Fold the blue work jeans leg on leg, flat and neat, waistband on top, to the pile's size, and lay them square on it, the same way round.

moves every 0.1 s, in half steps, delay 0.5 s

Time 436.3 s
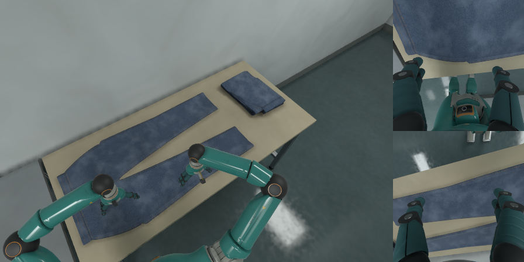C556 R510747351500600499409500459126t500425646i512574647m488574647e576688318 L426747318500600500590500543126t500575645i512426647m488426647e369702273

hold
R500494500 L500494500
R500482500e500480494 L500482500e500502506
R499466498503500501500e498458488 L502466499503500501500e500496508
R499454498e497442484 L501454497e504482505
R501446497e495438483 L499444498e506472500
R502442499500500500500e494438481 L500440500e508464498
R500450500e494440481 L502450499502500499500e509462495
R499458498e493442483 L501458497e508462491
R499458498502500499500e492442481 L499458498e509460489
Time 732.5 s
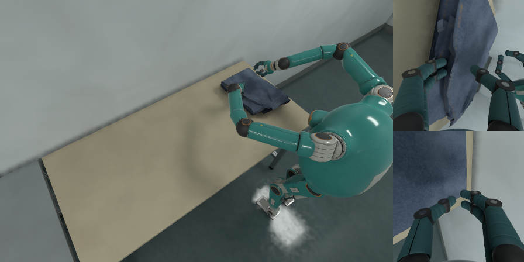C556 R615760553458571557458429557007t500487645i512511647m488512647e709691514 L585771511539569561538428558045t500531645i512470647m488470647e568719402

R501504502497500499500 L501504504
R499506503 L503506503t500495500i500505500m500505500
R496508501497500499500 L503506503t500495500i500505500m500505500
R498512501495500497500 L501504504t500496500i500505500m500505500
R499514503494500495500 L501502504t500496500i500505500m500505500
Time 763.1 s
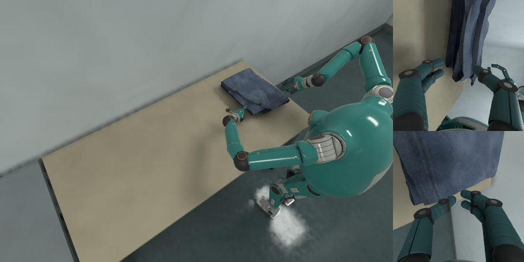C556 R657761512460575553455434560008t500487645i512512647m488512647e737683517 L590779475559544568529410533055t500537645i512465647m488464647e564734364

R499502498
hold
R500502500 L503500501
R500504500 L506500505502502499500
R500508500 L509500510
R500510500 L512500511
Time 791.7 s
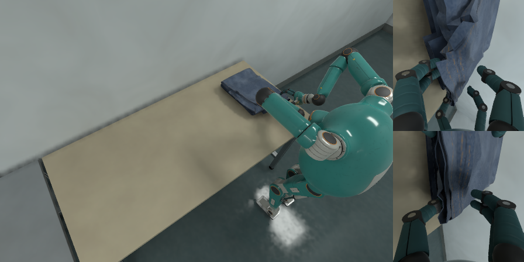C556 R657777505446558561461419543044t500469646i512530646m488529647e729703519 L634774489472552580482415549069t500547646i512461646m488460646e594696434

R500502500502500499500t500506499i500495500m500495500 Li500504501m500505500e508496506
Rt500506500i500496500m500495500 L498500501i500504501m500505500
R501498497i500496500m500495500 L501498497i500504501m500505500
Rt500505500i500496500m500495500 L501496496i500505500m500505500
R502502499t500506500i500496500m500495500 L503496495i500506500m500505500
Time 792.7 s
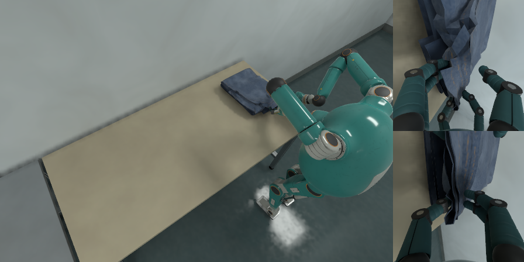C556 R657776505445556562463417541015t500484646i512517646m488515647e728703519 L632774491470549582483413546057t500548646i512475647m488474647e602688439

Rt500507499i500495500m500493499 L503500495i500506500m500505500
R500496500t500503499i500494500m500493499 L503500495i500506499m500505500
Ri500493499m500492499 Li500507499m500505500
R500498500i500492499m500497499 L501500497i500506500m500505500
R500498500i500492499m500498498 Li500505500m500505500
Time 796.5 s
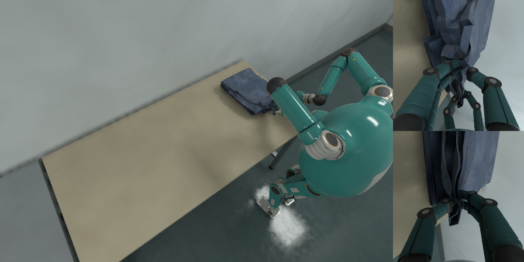C556 R657774505445556562463417541000t500490646i512507647m488507647e729701519 L633771488470549582484413546000t500514647i512498648m488498648e603686438

R497470505 L497472505e496476489
R497470505 L497472503e496474489
R497474503501500502500 L497474503e499476490
R499478503 L497480503
R499480503 L497480503503500501500
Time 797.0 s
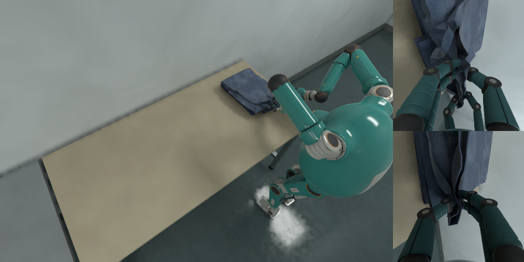C556 R656766506445555562463417541000t500491646i512507647m488507647e731694519 L632765489470549582484413546000t500514647i512497648m488498648e601679436

R498488501 L499488503
R500494500 L500494500500500500500
L500498500
hold
R500500500
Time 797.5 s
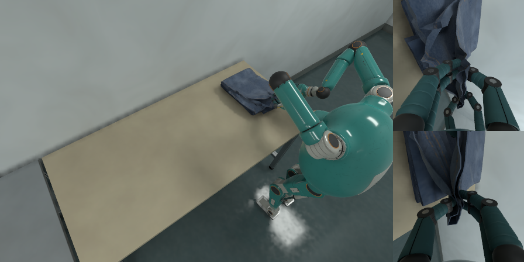C556 R655759507444555563464416541000t500491646i512507647m488507647e733689518 L632758490470549582483413546000t500514647i512497648m488498648e601673433

hold
L500498500i500494499m500494499
L497494503496502499500t500503497i500484498m500483498
L494488506493506498500t500513497i500474497m500474497
L496490501491506497500t500526497i500465495m500466496
L498498494491506497500t500528499i500471499m500470499
L501502491491506497500t500527500i500474501m500474501
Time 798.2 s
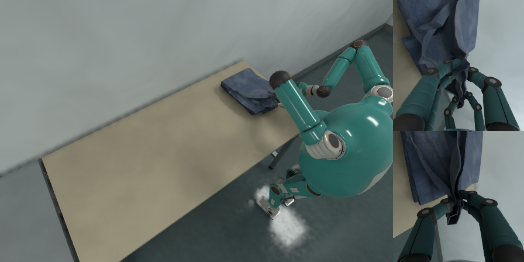C556 R655758507444555563464416541000t500491646i512507647m488507647e733689518 L631757490471549582484413546001t500513647i512495648m488495647e600673433

L503504489491504497500t500517501i500485502m500485502
L507504487493504498500e503486495
L508504485493504498500i500498501
L510504484493504498500
L510506486493504498500
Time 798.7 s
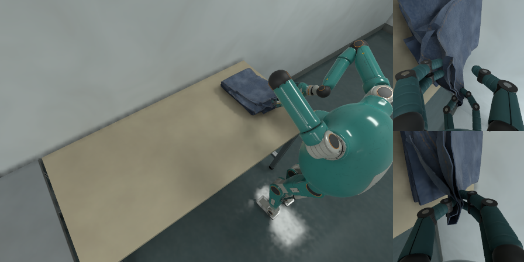C556 R655758507444555562464416541000t500491646i512507647m488507647e733689518 L631755490476556579484417553067t500542645i512458645m488458645e597668428

L509506487493502498500
L509506487493502498500
L509506489496502499500
L509508489496502499500
L508510491
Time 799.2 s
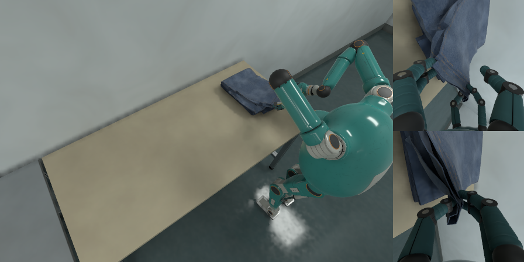C556 R655758507444555563464416541000t500491646i512507647m488507647e733689518 L633757486480562576484421560083t500551645i512450647m488450646e597666427

L506510494
L507512496
L506514498497500499500e507506508
L504518499e507508510
L504518499
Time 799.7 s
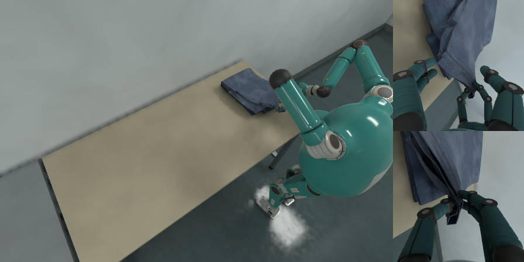C556 R655758507444555563464416541000t500491646i512507647m488507647e733689518 L635759483482565574485424563083t500551645i512450647m488450646e597666428

L503520501
L502518506
L502520506
L502520506498500501500
L502520506
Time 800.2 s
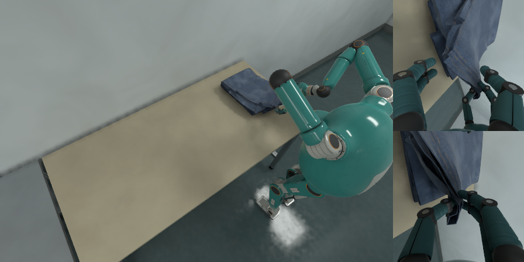C556 R655758507444555563464416541000t500491646i512507647m488507647e733689518 L637764482482566573484425564083t500551645i512450647m488450646e598669430

L504518507e507514510
L504516507500498500500e509512510
L502514508e507510508
L502512506499498498500
L505512503499498498500
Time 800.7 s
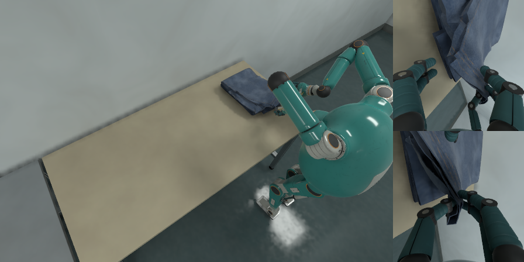C556 R655758507444555563464416541000t500491646i512507647m488507647e733689518 L637769484482567572484425565083t500551645i512450647m488450646e599674433

L506506505500496500500
L504504505
L503502503
hold
hold
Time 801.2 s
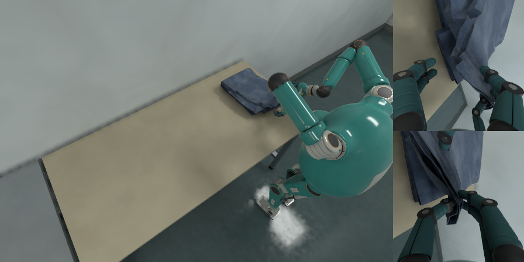C556 R655758507444555563464416541000t500491646i512507647m488507647e733689518 L638772485481567572483426565083t500551645i512450647m488450646e601678435

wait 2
L501500504503500501500
L500500508
L502500512504498501500
L502498514507498502500
L501500516507498502500
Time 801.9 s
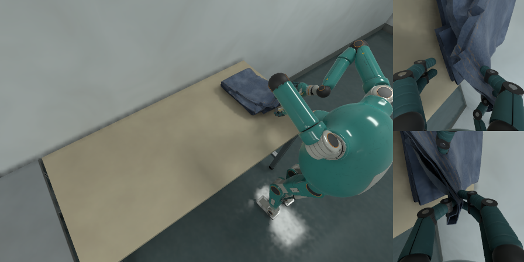C556 R655758507444555563464416541000t500491646i512507647m488507647e733689518 L639773486480567572482426564083t500551645i512450647m488450646e601678436

L500500519507498502500
L500498519509500501500e511506507
L498498520509500503500
L496498520508498504500
L496498520507498502500
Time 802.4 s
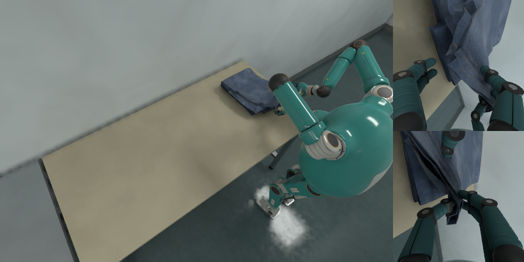C556 R655758507444555563464416541000t500491646i512507647m488507647e733689518 L639773489478563574482423561083t500551645i512450647m488450646e603681437

L493498519507498502500
L493498519507498502500
L489498520507498502500i500501500
L488498521507498502500
L486494517509500503500i500504501
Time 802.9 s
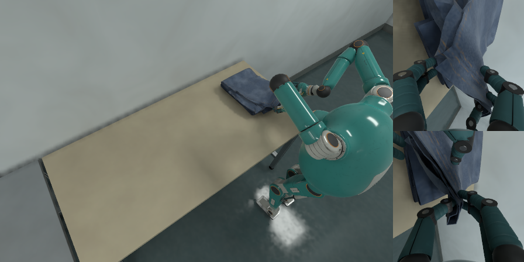C556 R655758507444555563464416541000t500491646i512507647m488507647e733689518 L638772495476557579483418554083t500551645i512450647m488450646e605683439

L485490511509500503500i500505501
L485490507508500504500i500506501
L489494505e502496499
L496496501i500501500e504496501
Le502498499
